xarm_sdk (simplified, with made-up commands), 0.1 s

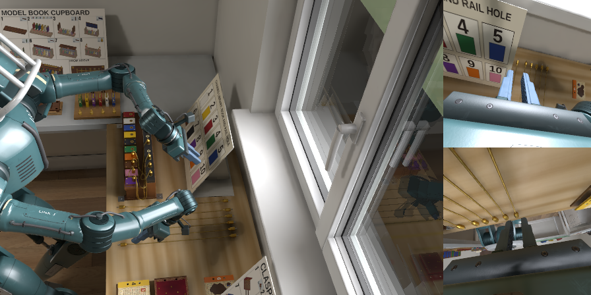R 426 -87 45, -70 -12 -71, 18 -98 -1, 17. L 594 110 210, 64 9 -76, 16 -99 1, 17. Base. Camera 591 -1016 1349, 5 72 -69, 100 1 8
right.set_servo_cartesian([425.9, -86.5, 45.3, -179.6, 44.9, 10.5])
right.set_gripper_position(132)
left.set_servo_cartesian([594.0, 110.1, 209.6, 178.9, -40.3, 10.1])
left.set_gripper_position(132)
base.move(0.0, 0.0, 0.0)

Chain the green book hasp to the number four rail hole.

right.set_servo_cartesian([421.0, -87.6, 41.3, -179.6, 44.9, 10.5])
left.set_servo_cartesian([594.1, 110.0, 209.9, 178.8, -40.2, 10.2])
